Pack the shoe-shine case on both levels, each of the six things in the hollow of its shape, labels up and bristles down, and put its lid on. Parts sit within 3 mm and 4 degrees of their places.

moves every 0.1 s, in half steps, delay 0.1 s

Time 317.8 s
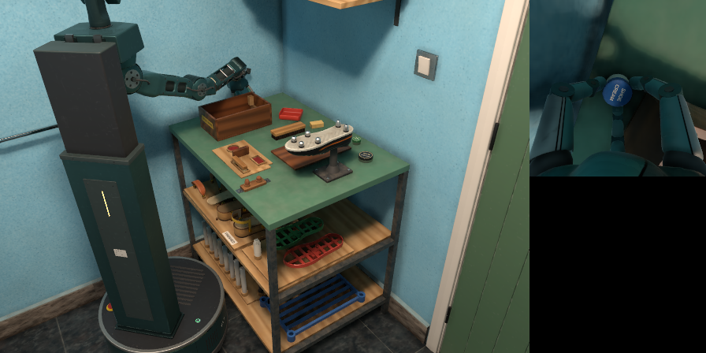C533 R465721748515597519542512410040t500472652i524514652m476514652e425668668

Rt500510497i489494496
hold
hold
R498498500
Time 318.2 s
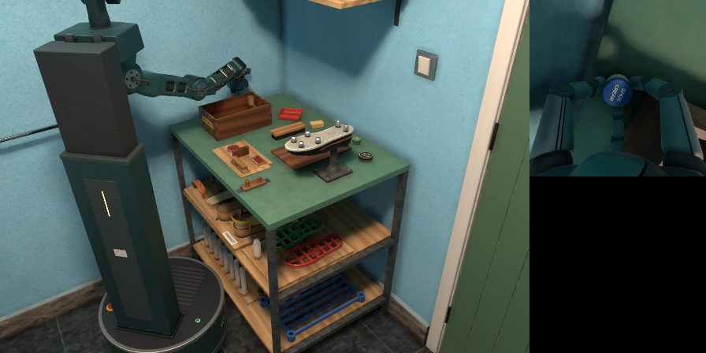C533 R465721748515597519542512410039t500472652i524514651m476514652e425668668

hold
hold
hold
R500494500
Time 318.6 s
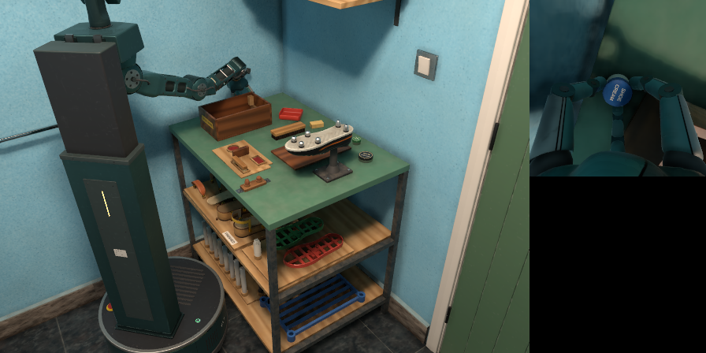C533 R465721748515597519542512410039t500472652i524514651m476514652e425668668

R500488500
R500474500
R500460500
R500442500
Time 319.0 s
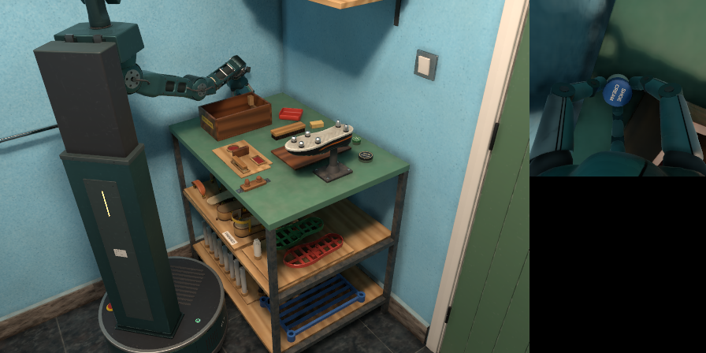C533 R465719748515597519542512410039t500472652i524514651m476514652e425668668

R500426498
R503414493500502500500
R507408484498504500500
R514408469496508499500
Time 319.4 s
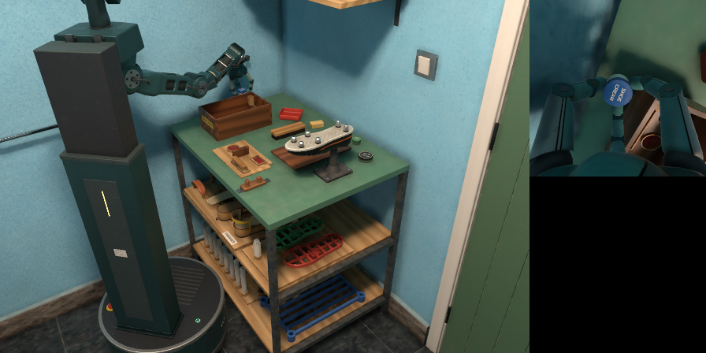C533 R465704748515597520542512410039t500472652i524514651m476514652e426665669

R521414453496512499500
R527428431493520497500
R532440414493526497500i490493496m512491494
R531460398493532497500i490493496m512491494
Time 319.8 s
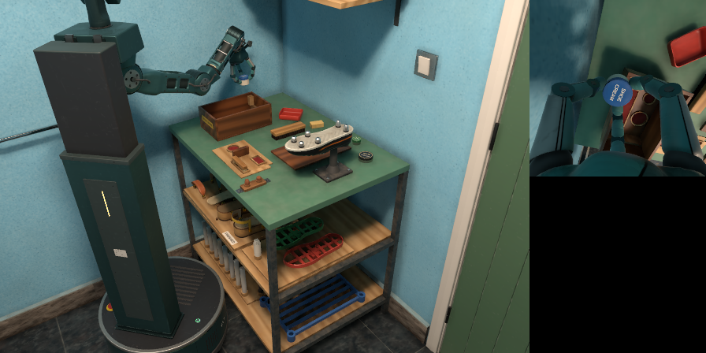C533 R470686738518597515533509406039t500472652i524514651m476514652e429663668

R529476386491536498500i490493496m512491494
R521492380494540499500t500510496i490493496m512491494
R513506379496542499500i490493496m512491494
R502522377496544501500i490493496m512491494
